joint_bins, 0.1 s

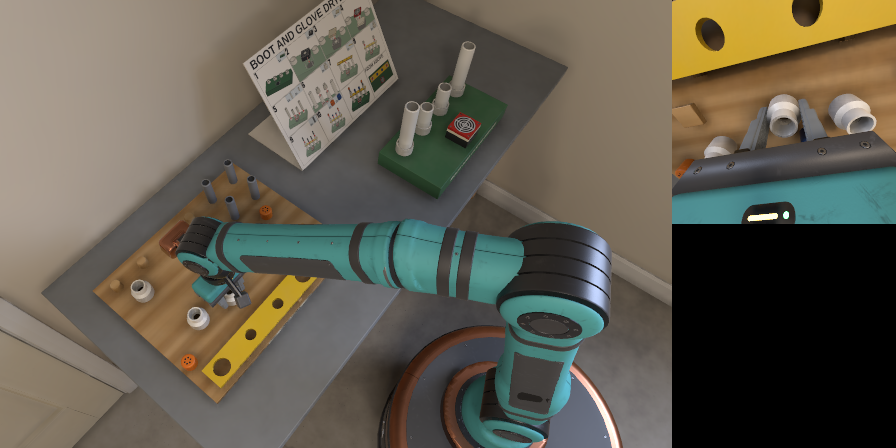R joints -35 9 107 0 63 20, 593 380 25, 0 0 -100, -27 96 0, 41. Base. Camera 156 432 989, 40 -30 -87, -60 -80 0

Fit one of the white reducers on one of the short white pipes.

129 126 125 128 132 127 72 128 128 128
